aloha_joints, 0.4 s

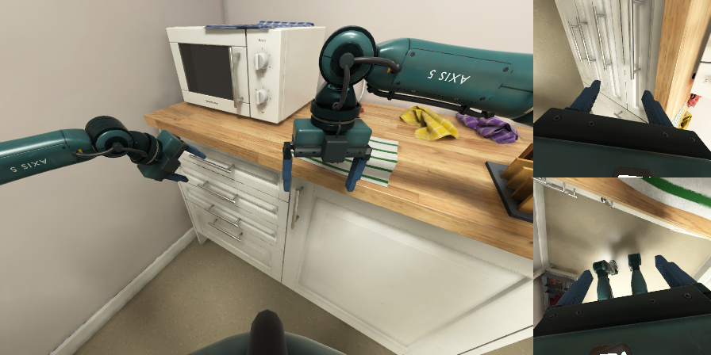R joints 109 33 -89 106 -71 97 -106, 405 -98 189, 0 0 -100, 0 -100 0, 110. L joints 95 60 -96 104 -98 44 -92, 570 210 112, 57 -39 -72, 42 -62 67, 74. Torso joints 249. Base. Head 0 38. Camera 116 0 430, 79 0 -62, 0 -100 0
[1.650, 1.042, -1.677, 1.817, -1.709, 0.776, -1.599, 0.67, 1.908, 0.569, -1.546, 1.843, -1.239, 1.689, -1.844, 1.00, 0.249, 0.000, 0.000, 0.000, 0.002, 0.663]

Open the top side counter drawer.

[1.531, 1.052, -1.682, 1.850, -2.119, 0.551, -1.127, 0.62, 1.909, 0.569, -1.546, 1.842, -1.238, 1.691, -1.844, 1.00, 0.249, 0.000, 0.000, 0.000, 0.003, 0.663]
